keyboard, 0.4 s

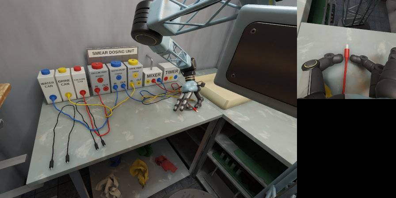R 325 524 689, 18 79 -58, -90 -11 -43, 17, tips 0 -21 157, 30 125 157, 0 20 160, -30 124 157. Camera 1332, 4 56 83, 100 -7 0

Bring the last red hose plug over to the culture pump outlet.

> x8 thumb 0 3 0 middle 0 -6 0
